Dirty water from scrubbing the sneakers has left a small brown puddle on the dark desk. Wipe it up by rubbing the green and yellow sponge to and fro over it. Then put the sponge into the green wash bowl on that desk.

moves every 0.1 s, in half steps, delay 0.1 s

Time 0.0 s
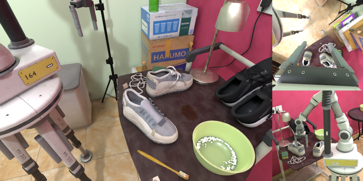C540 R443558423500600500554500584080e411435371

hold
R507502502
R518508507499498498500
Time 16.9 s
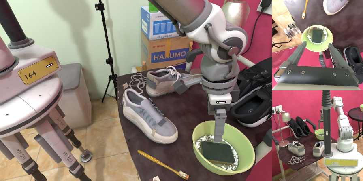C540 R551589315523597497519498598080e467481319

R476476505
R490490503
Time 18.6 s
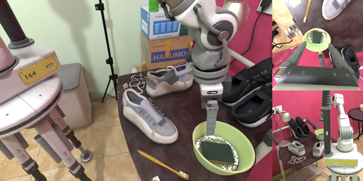C540 R546585316522597498519498598080e462474320

done
